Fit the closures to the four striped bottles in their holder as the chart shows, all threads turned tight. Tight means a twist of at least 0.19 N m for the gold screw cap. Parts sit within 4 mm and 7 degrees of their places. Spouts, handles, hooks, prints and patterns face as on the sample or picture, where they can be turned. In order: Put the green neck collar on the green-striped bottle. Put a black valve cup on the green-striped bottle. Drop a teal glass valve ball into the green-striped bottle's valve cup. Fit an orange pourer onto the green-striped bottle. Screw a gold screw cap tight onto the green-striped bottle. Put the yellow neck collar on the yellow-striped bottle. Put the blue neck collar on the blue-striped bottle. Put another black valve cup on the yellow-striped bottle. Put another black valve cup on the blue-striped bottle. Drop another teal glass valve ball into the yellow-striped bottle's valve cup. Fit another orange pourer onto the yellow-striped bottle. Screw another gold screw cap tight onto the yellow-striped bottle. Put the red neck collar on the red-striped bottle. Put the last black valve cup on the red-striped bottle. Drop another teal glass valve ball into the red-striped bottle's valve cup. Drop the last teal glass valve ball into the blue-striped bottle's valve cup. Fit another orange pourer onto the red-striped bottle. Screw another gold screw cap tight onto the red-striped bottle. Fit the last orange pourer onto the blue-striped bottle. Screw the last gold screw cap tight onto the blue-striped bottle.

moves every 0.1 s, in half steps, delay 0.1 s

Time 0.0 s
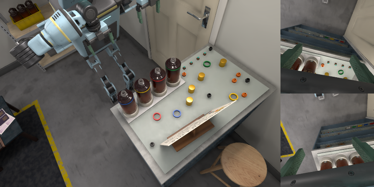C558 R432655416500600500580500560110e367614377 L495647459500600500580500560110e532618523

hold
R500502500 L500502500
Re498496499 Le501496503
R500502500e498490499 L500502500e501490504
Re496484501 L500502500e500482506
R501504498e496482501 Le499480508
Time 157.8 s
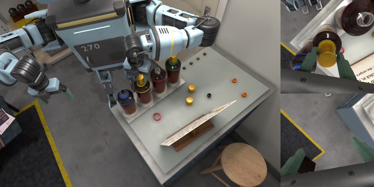C558 R387656341500600500599500512110e315603367 L479667369500600499597500475044e553624392

L501500498500388500500e501488503
L500500500500388500500
L500500500500388500500
L500500500500390500500
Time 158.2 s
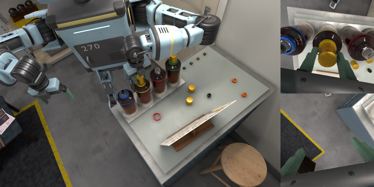C558 R387656341500600500599500512110e315603367 L479667369500600500589500546044e553622392

L500500500500394500500
L500500500500426500500
L500500500500462500500e501490503
L500500500500486500500
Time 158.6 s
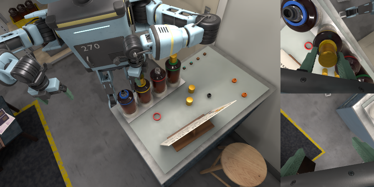C558 R387656341500600500599500512110e315603367 L479667369500600499527501596044e553621392

hold
hold
L500500500500500500460
L500500500500500500460
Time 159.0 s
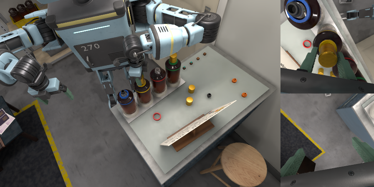C558 R387656341500600500599500512110e315603367 L479667369500600500520501598044e553620393

L500500500500500500464
hold
hold
hold
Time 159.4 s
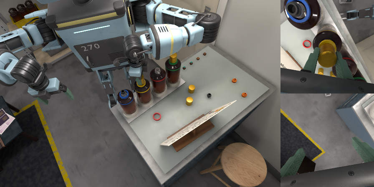C558 R387656341500600500599500512110e315603367 L479667369500600500520500598036e553620393

L500502500500516500500
L500506500500536500500
L500506500500568500500
L500506500500596500500
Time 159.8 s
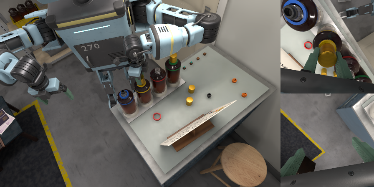C558 R387656341500600500599500512110e315603367 L479667369500600499532501595036e553620393

L498506499500610500500
L498506499500614500500
L500506500500614500500e501506498
L500506500500612500500
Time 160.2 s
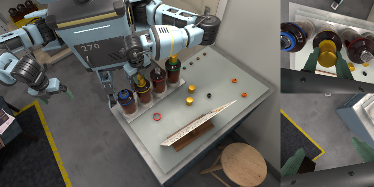C558 R387656341500600500599500512110e315603367 L479667369500600499583501555036e553623392

L500506500500612500500
L500506500500614500500
L500506500500614500500e500506500
L500506500500614500500
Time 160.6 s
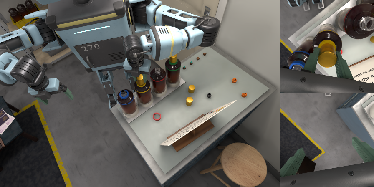C558 R387656341500600500599500512110e315603367 L479667369500600499594500466036e553624392

L500506500500614500500
L502506501500616500500
L502506501500614500500
L502506501500614500500e500506500
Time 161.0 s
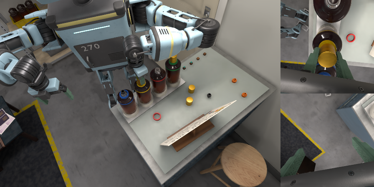C558 R387656341500600500599500512110e315603367 L479667369500600500537500407036e552626391

L500506500500612500500
L501506498500614500500
L501506498500614500500
L503506499500612500500e501506503
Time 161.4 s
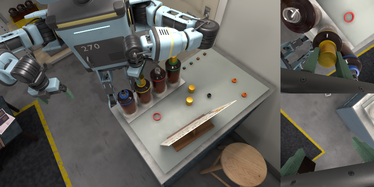C558 R387656341500600500599500512110e315603366 L479668370500600500456500410036e552627391

L501506498500614500500
L501506498500614500500
L501506498500614500500
L500506500500614500500
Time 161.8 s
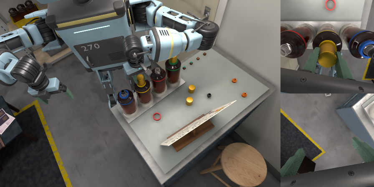C558 R387656341500600500599500512110e315603367 L479668369500600500404500472036e552628391

L500506500500614500500e502504501
L501506498500612500500
L501506498500606500500
L498506499500592500510
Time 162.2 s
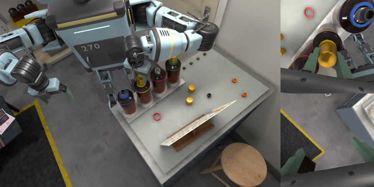C558 R387656341500600500599500512110e315603367 L479668370500600499415500552036e552630391

L498506499500556500509
hold
L501502498500504500500
L500500500500494500500
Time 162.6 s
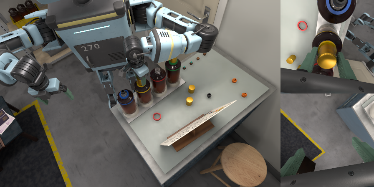C558 R387656341500600500599500512110e315603367 L479669369500600499445501583045e552631391

L500500500500454500500
L500500500500412500500e503490503
L500500500500392500500
L500498500500388500500
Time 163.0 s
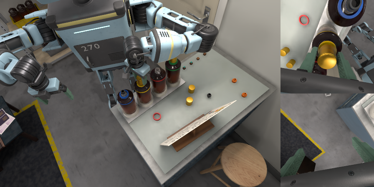C558 R387656341500600500599500512110e315603367 L479669369500600499421500561045e552630391

L500500500500386500500
L500500500500388500500
L500500500500388500500e502488501
L500498500500388500500
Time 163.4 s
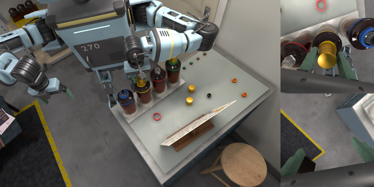C558 R387656341500600500599500512110e315603367 L479668369500600499402500482045e552629391

L500498500500388500500
L500500500500388500500
L500500500500388500500
L500498500500388500500e501488503
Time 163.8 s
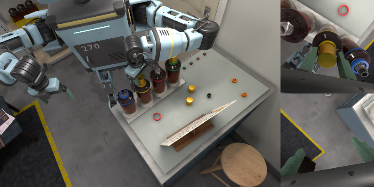C558 R387656341500600500599500512110e315603367 L479668369500600499447499415045e552628391

L500498500500388500500
L500500500500388500500
L500502500500388500500
L500500500500386500500
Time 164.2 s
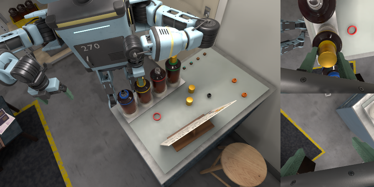C558 R387656341500600500599500512110e315603367 L479668369500600499517499401045e552626392

L500498500500388500500e501488503
L500498500500396500500
L500498500500430500500
L500502500502466501500
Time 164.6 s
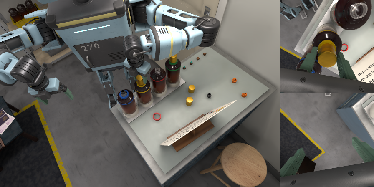C558 R387656341500600500599500512110e315603367 L479668369500600499589499454045e552624392

hold
hold
hold
L500500500500500500460
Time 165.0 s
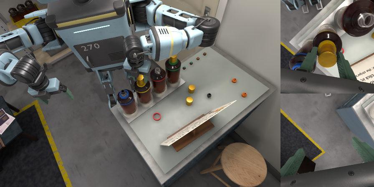C558 R387656341500600500599500512110e315603367 L479668369500600500595500468045e553624392

L500500500500500500460
L500500500500500500464
hold
hold
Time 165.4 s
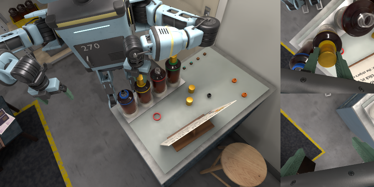C558 R387656341500600500599500512110e315603367 L479668369500600500595500468036e553624392

hold
L500510500500506500500
L500520500500518500500
L500522500500554500500
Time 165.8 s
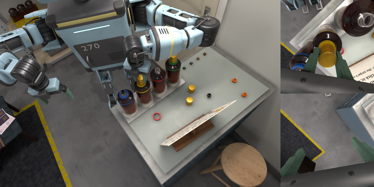C558 R387656341500600500599500512110e315603367 L479668369500600500594500467036e553624392

L500522500500592500500e503512499
L500522500500612500500e503512499
L500522500500614500500e502514501
L500522500500612500500e502516501
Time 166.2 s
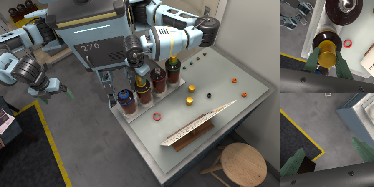C558 R387656341500600501599500512110e315603367 L479668369500600500561500420035e552625392

L500522500499612502500e503516503
L500522500500614500500
L500522500500610500500
L500522500499578502500
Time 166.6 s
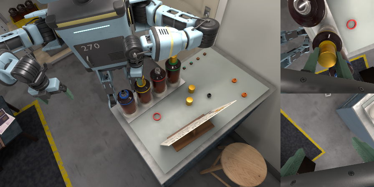C558 R387656341500600500599500512110e315603367 L479668369500600499482499402035e552626391

L502522501500548500500
L501500498500478500500
hold
L501502498500486500500
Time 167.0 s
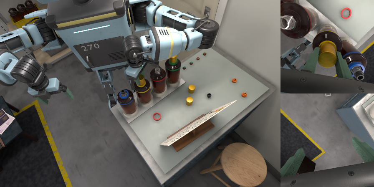C558 R387656341500600501599500512110e315603367 L479668369500600499457499410035e552627391

R500500500
hold
L501508498
L501520498
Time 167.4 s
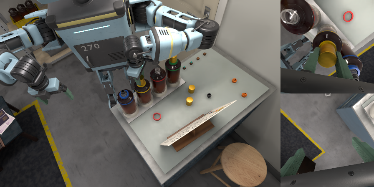C558 R387656341500600500599500512110e315603367 L479668369500600499462499407035e552627391

L502526501500510500500
L503526499500524500500
L503526499500530500500
L503526499500526500500
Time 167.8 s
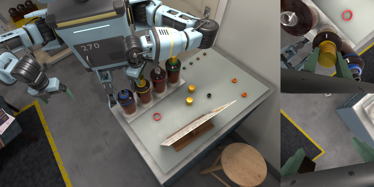C558 R387656341500600500599500512110e315603367 L479668369500600499455499411035e552627391

L500528500500518500500
hold
L500528500500510500500
hold
